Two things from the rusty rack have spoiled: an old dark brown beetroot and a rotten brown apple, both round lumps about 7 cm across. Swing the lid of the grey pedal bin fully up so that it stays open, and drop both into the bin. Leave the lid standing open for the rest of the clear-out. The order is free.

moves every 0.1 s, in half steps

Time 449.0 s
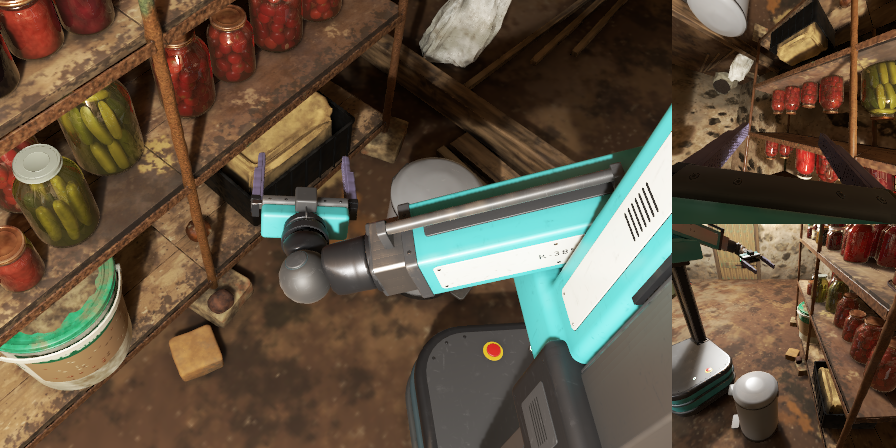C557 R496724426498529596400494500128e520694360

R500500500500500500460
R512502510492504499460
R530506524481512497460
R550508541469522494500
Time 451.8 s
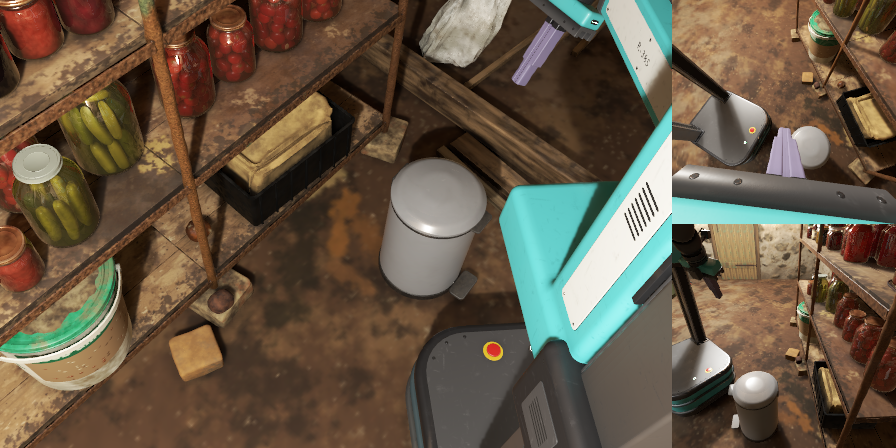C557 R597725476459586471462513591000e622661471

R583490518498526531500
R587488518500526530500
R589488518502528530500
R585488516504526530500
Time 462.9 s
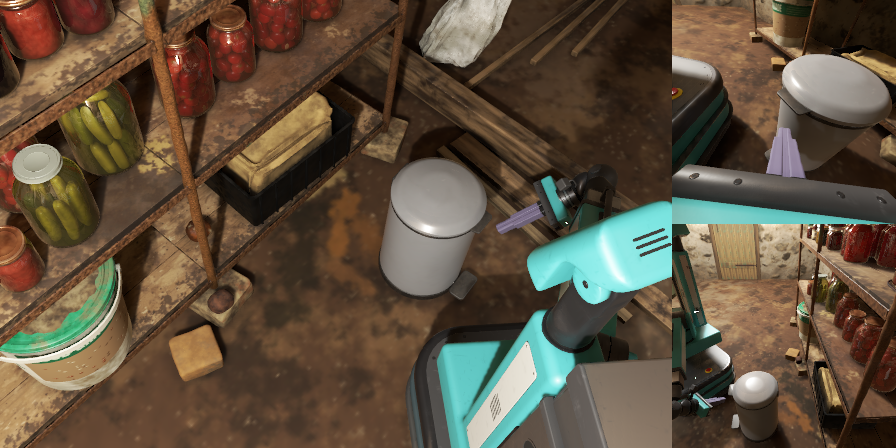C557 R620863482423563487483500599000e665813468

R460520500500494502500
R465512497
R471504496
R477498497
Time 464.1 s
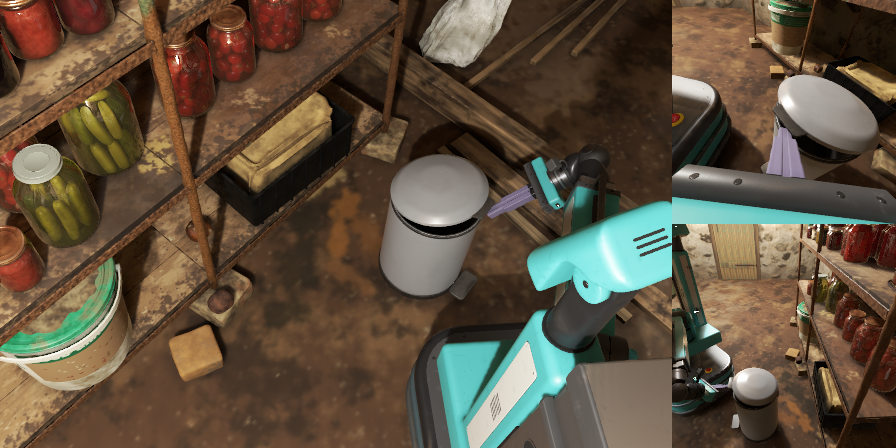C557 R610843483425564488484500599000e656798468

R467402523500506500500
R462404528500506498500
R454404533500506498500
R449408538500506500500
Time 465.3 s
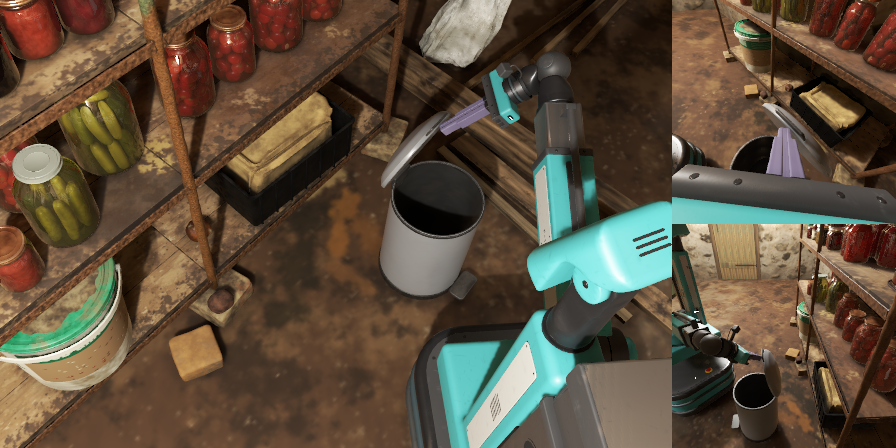C557 R574797510427568496495500600000e626756487

R443480542500504500500
R453484537502504500500
R462490530
R467494527500502500500
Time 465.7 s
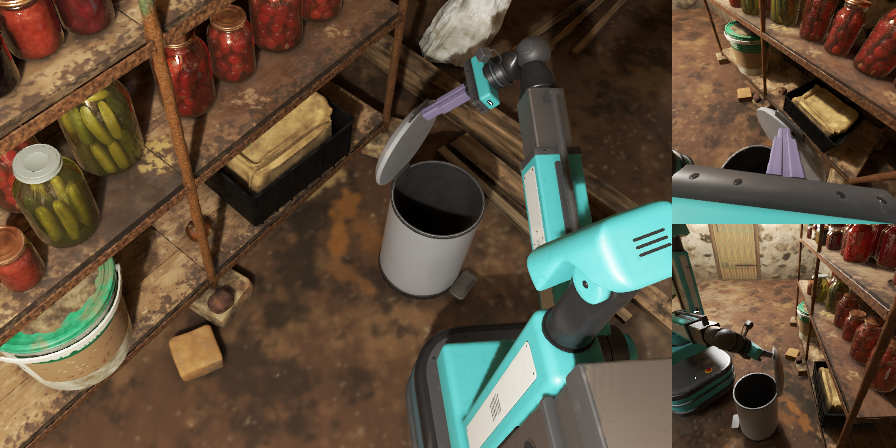C557 R565794517428569498497500600000e617752494

R473496522500502498500
R476498518
R480498515502502500500
R484500512
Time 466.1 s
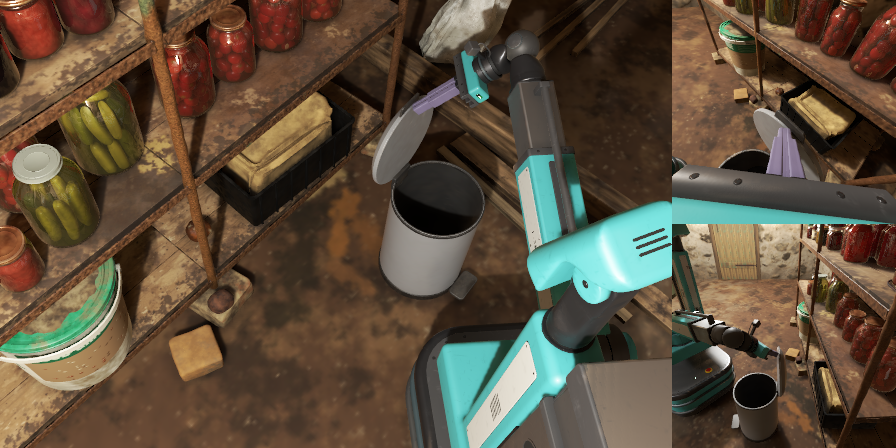C557 R560793521428570499498499600000e612751498

R487500510500502500500
R489500510
R493500505
hold
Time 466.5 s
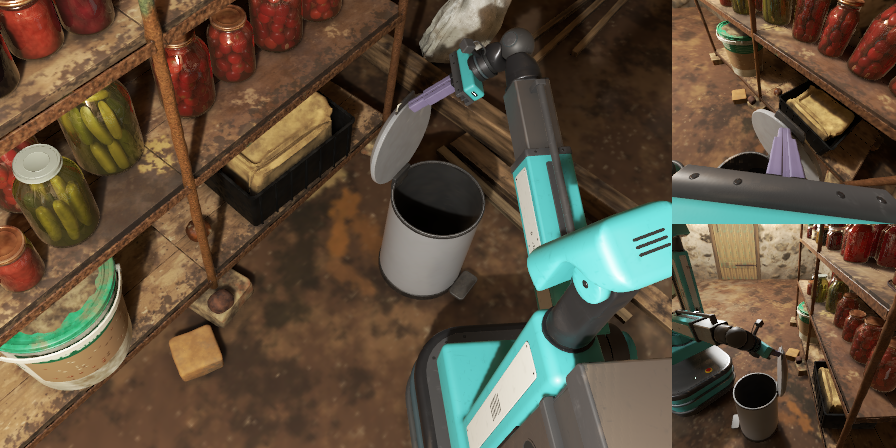C557 R558793523428570500499500600000e610751499

R500500500
hold
hold
R494476499506504499500
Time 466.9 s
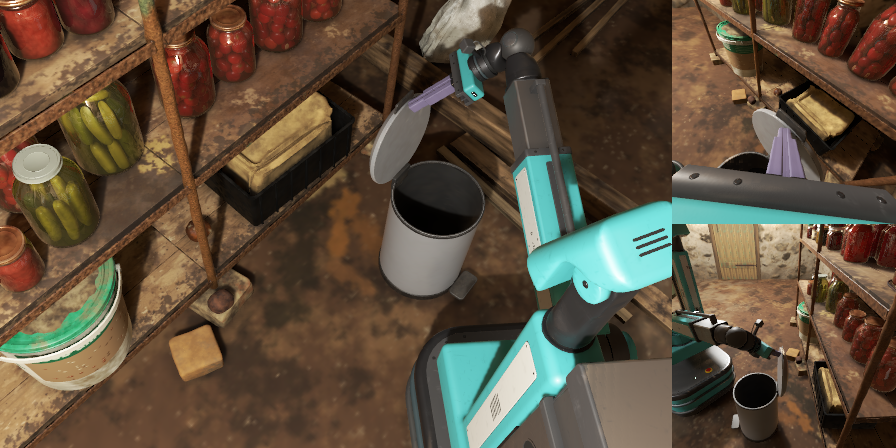C557 R558793523428570500499500600000e610751499

R483452494510510499500
R457442484514518498500
R432450473514524498500
R414474462512528496500
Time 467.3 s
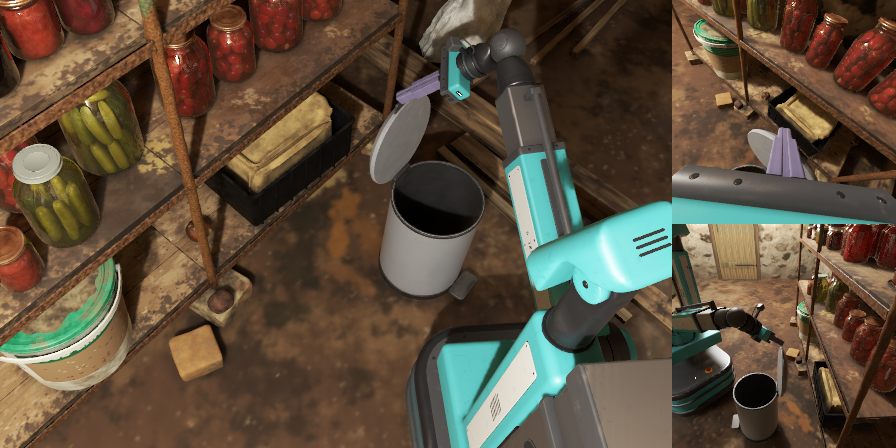C557 R547782519431570517513490599000e602743487

R407500457508528499500
R407526455502528500500
R411544454498526500500
R415558456496522501500
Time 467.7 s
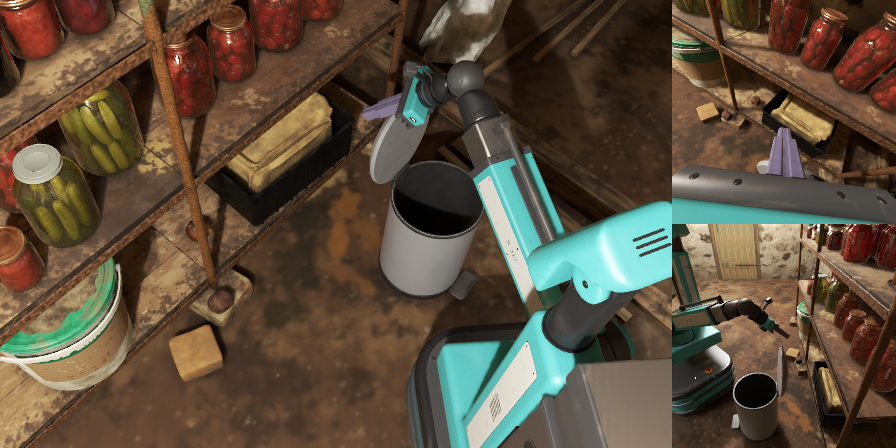C557 R528789509436571531532488594000e583747468

R421564455496520503500
R425570456494520503500
R429574456494520501500
R431578457494518501500
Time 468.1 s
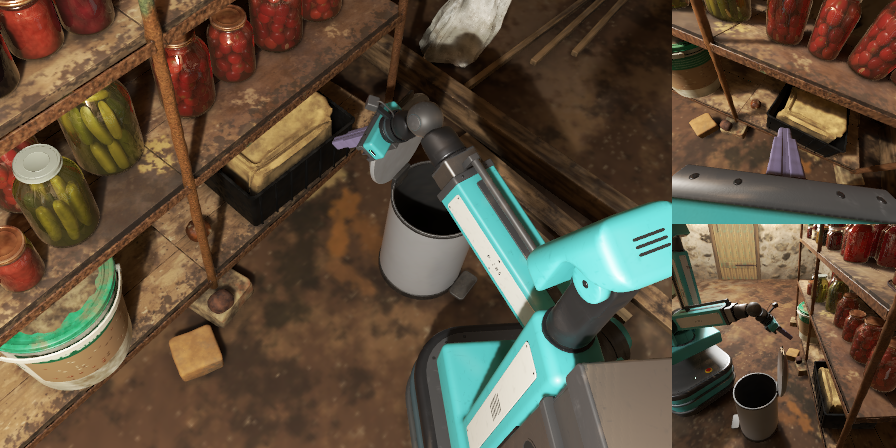C557 R512804500441571537546492589000e568759456

R433580457494516501500
R436584459494516501500
R435584457496516501500
R435584457496516501500
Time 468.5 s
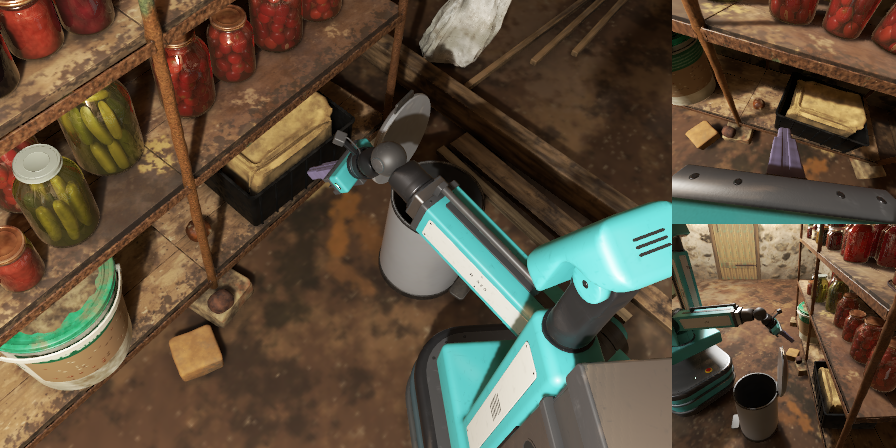C557 R498822491445572542556495583000e555773445

R438584458494514499500
R440586460494514499500
R439586458496514499540
R439586458496512499540
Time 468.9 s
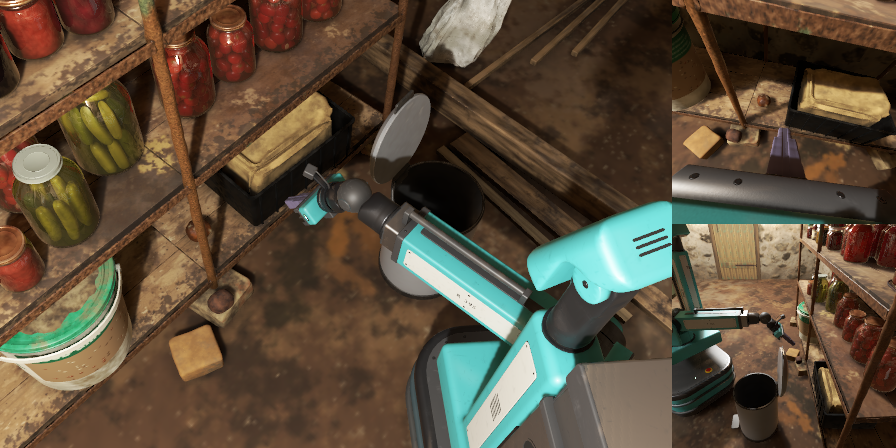C557 R485840483450574545565497576000e541786437

R439586458494512499540
R439588458494514499540
R439588458494514499540
R441588458493512497540
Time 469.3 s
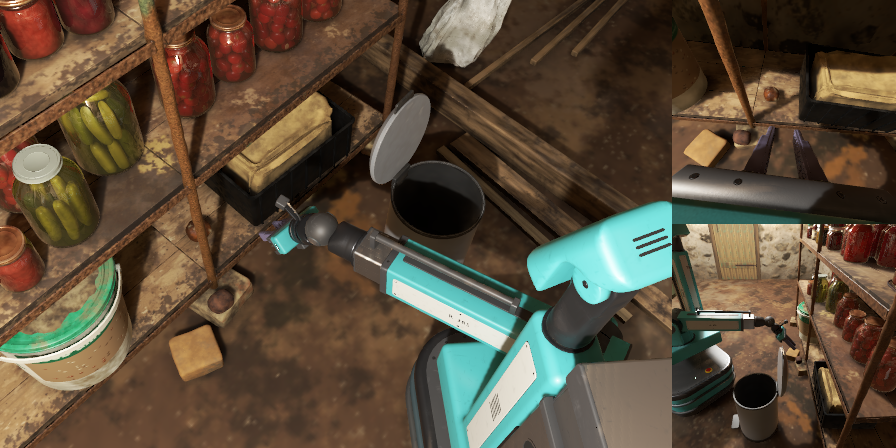C557 R472858474455576547572500570045e526800429

R441588458493512497540
R441588458493514495540
R441588458493514495521
R441588456491514495500
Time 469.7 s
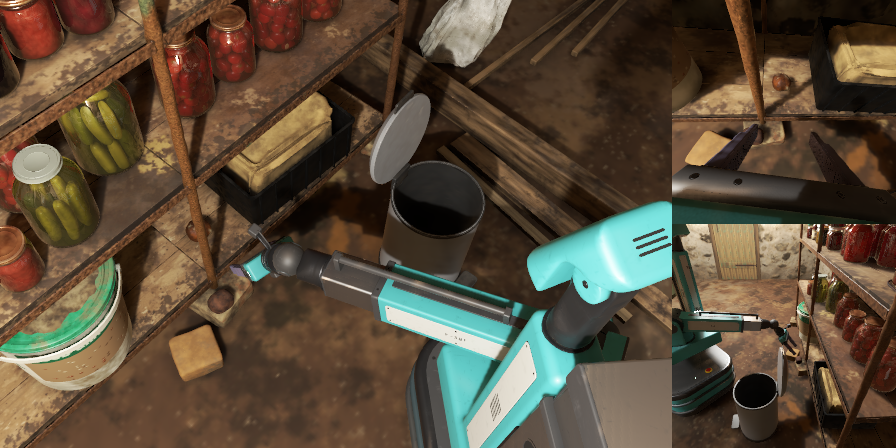C557 R459877466463580547578500562094e509814423

R443588456491514495500
R443588458491514495500
R443586458491514495500
R448580461491514493500
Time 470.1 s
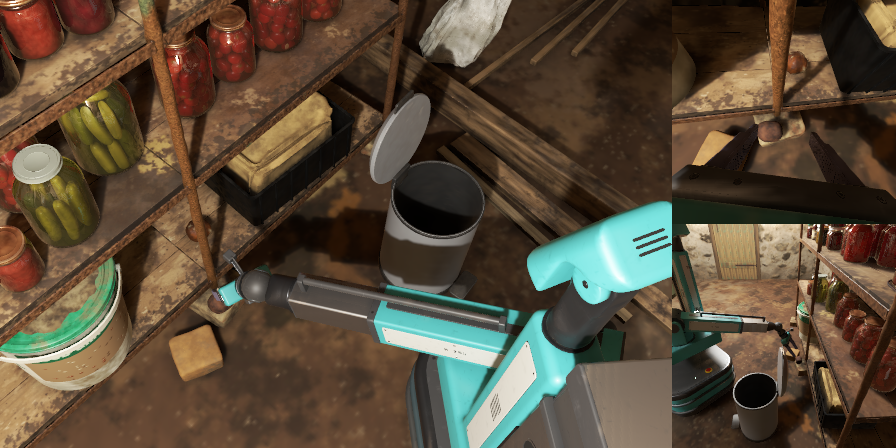C557 R447896457471584546585500553094e492828417

R455568466491512495500
R468552474493510497500
R477534481495506497500
R489518492
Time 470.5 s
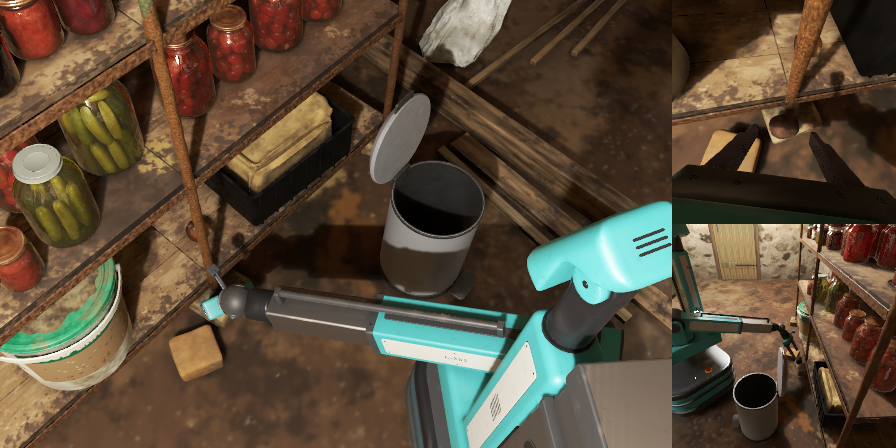C557 R441906452477586544588500547094e480837413

hold
hold
hold
R496522513502500502500
R491544523505500503500
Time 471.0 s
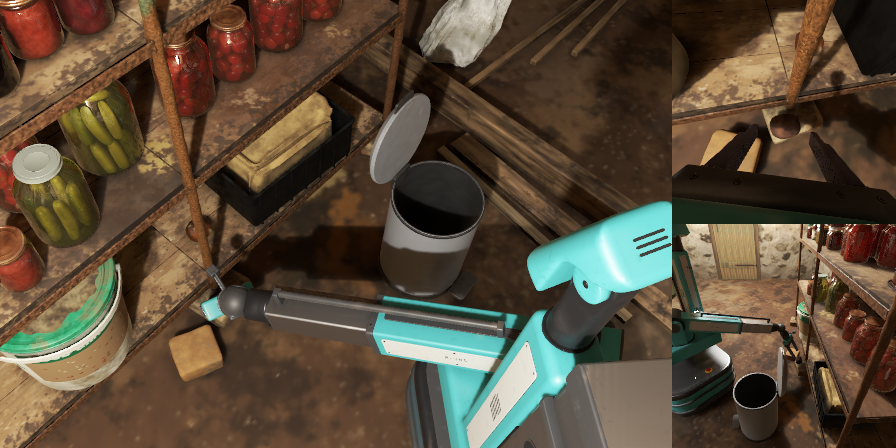C557 R440907453476586545588500548094e480839414

R490556528505500503500
R488552526505500503497
R489546524
R491538520502500502500
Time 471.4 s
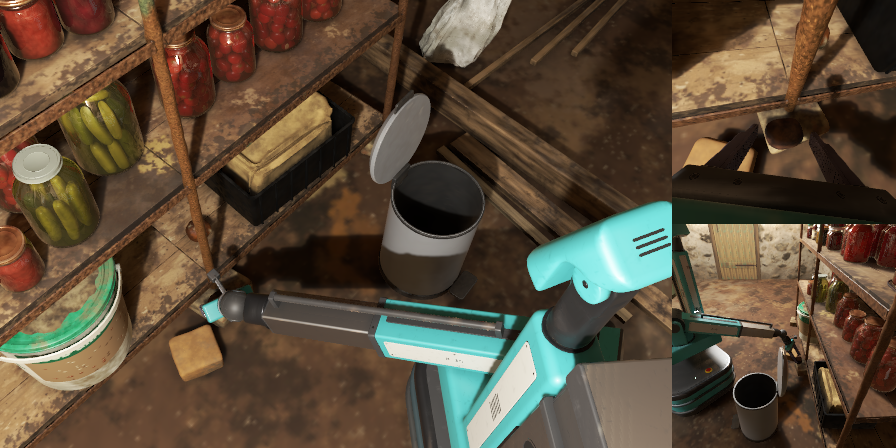C557 R438917458475584547588500547094e478850417

R494530515
R495524511500500502497
hold
R498504500500500500497
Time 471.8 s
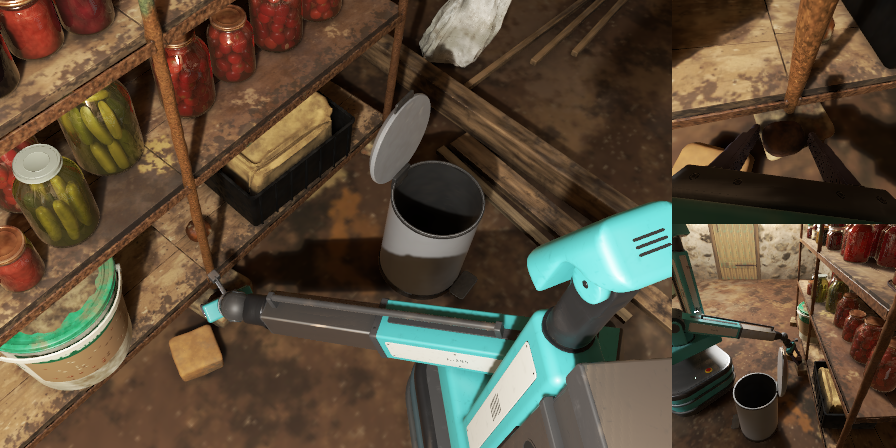C557 R437923461474584548588501547088e477855419

hold
R500500500500500500497
hold
R500500500500500500497
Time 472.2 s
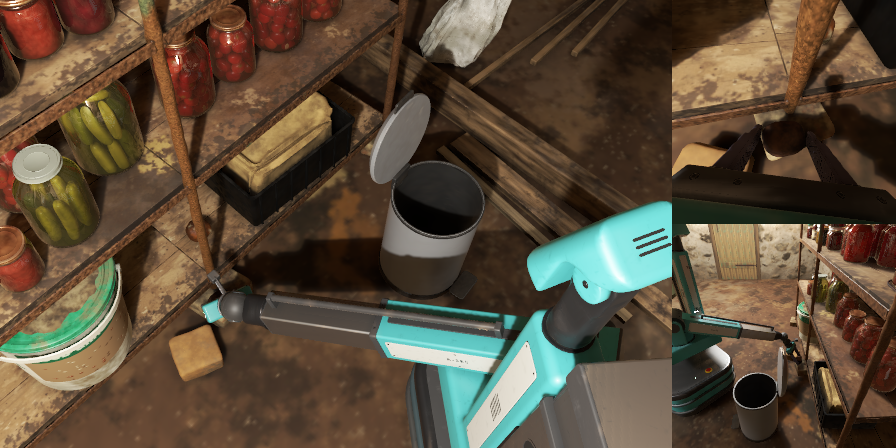C557 R437923461474584548588501547082e477855419

hold
R500500500500500500497
hold
R500500500500500500497
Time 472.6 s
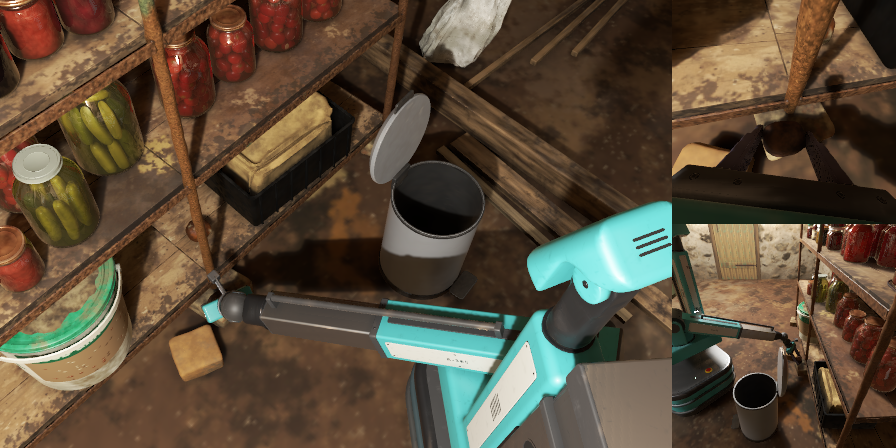C557 R437924461474584548588501547076e477855419

hold
R500500500500500500497
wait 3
R508488499498498500500
R520474499498494502500
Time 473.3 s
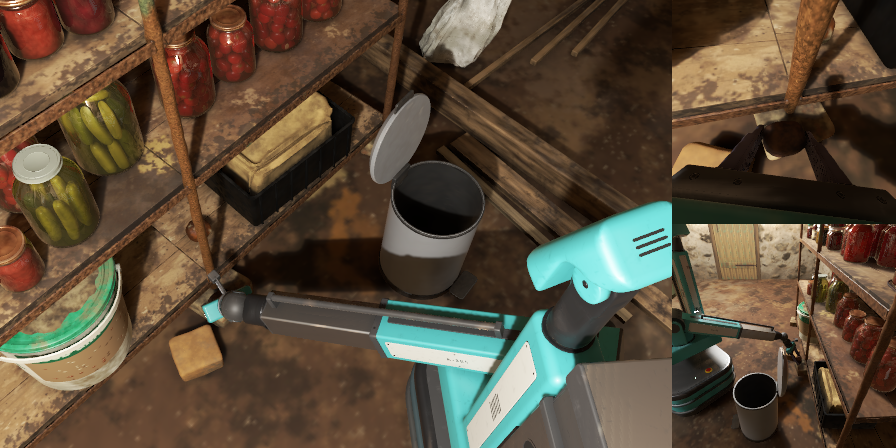C557 R438923460473584547588501548073e478854419

R536456499497492505500
R551444501495490505500
R563430503493486507500
R573426504491486507500
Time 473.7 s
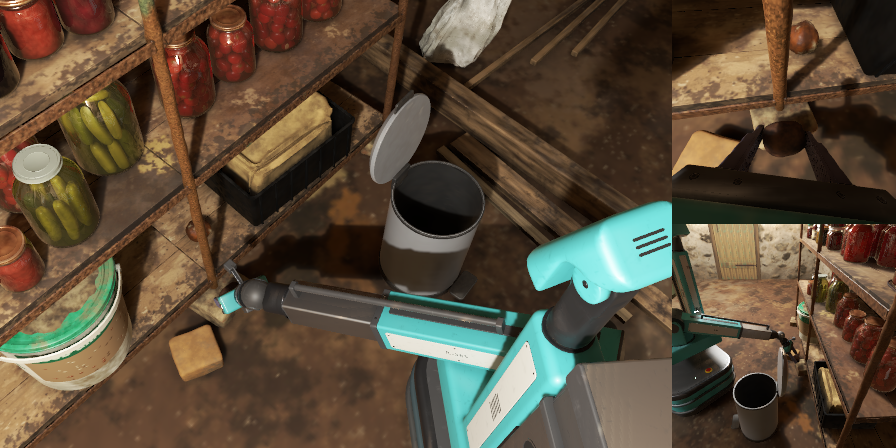C557 R445914460468584543584505553073e492844422

R580424507491486507500
R582426509491486507500
R584430510489486506500
R585432512489488506500
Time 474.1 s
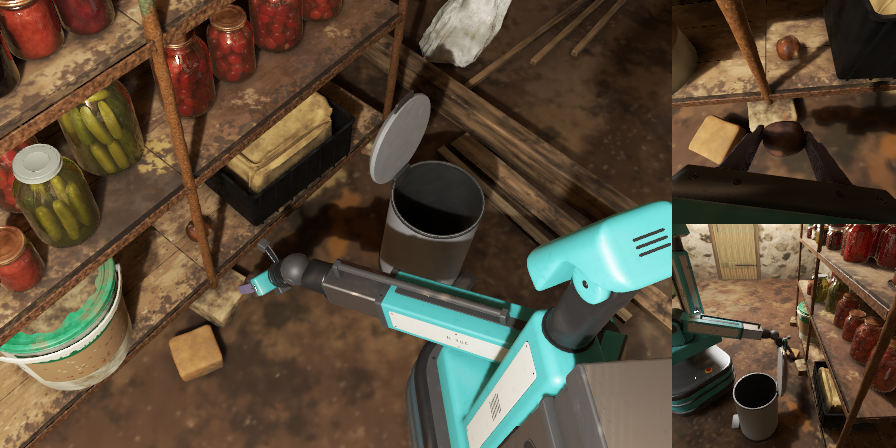C557 R465896462458585532577515562073e515829428

R587434514489488506500
R587434514486488504500
R589436516486486504500
R587436516486486504500
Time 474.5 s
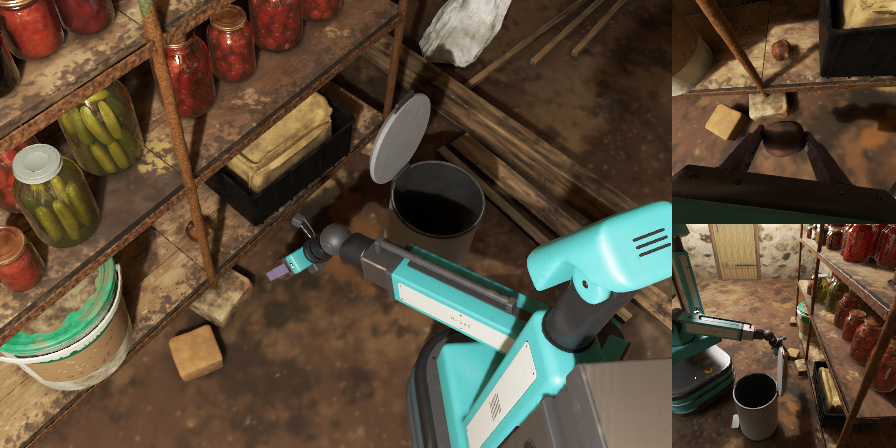C557 R483882465452586519570524567073e535816436

R589438518484486502500
R589438518484486500500
R590438520486484500500
R590438522486484502500
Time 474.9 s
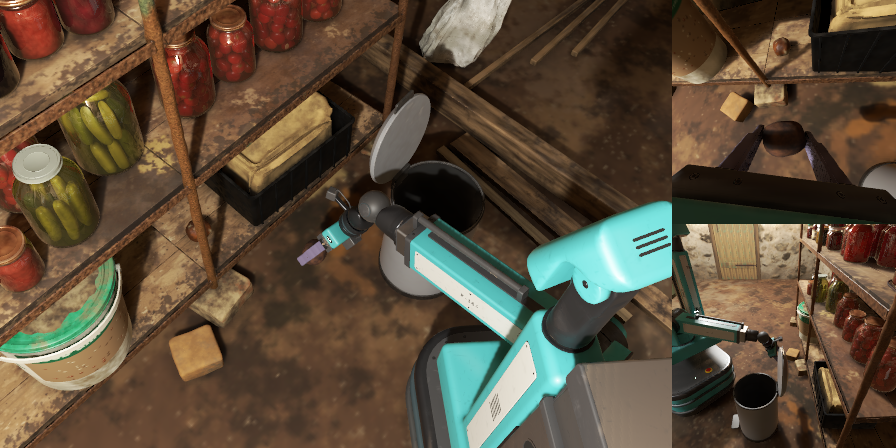C557 R502869468450586504562533571073e554805446

R590440525488482502500
R591442527492482501500
R589442532496480503500
R588442536501478506500
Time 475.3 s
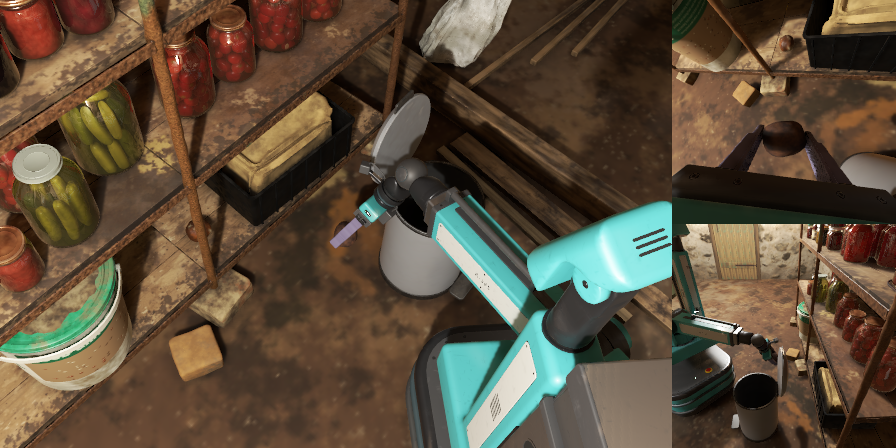C557 R521856473448585492551539577073e570795457

R589446540507478507500
R589450544511478508500
R592456548515478508500
R594466551520480509500
